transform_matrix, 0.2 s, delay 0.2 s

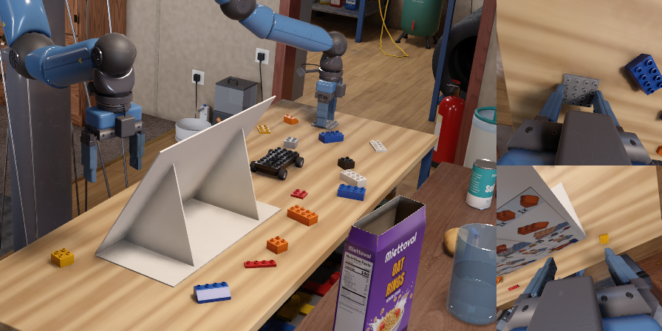R 564 -241 1052, 0 0 -100, 0 -100 0, 94. L 301 693 881, 0 0 -100, 36 -93 0, 57. Base. Camera 1739 -1072 1687, -65 65 -39, 69 72 7
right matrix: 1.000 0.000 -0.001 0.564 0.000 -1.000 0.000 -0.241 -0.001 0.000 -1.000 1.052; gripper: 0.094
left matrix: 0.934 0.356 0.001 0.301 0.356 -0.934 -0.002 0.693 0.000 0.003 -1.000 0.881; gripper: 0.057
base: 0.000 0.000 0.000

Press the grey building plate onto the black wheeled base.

left matrix: 0.938 0.348 0.002 0.320 0.348 -0.938 0.000 0.648 0.002 0.001 -1.000 0.918; gripper: 0.047
